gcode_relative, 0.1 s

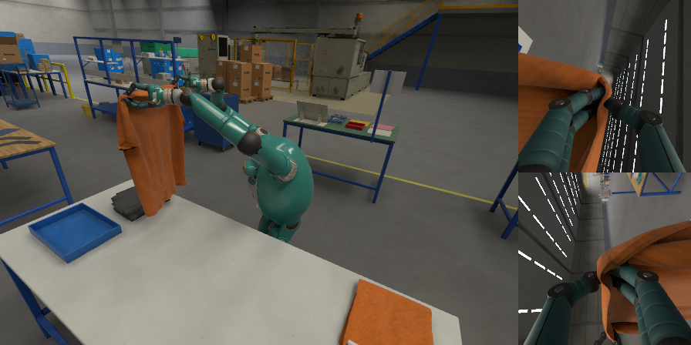R 545 -140 721, 100 -8 -3, -3 0 -100, 0, tips 0 -3 141, 12 4 143, -12 6 145. L 687 176 722, 98 -20 -2, 6 17 98, 0, tips 0 5 142, 12 -7 145, -12 -6 144. Base. Camera 431 1246 909, -23 -86 -45, -97 23 5

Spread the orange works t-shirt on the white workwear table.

T1 G91 G1 X0.5 Y8.3 Z-3.6 A0.3 B0.1 C-0.9 S0.0
T2 G91 G1 X8.3 Y3.6 Z-3.6 A-0.6 B0.6 C-0.1 S0.0
